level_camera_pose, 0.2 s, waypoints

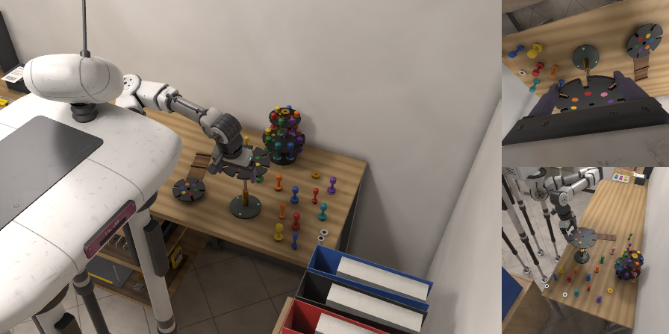R -42 1039 1095, 10 97 23, -92 0 39, 100. Base. Camera 1256, 0 68 73, 100 0 0
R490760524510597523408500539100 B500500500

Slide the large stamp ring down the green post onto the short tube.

R490763524510597523408500539090
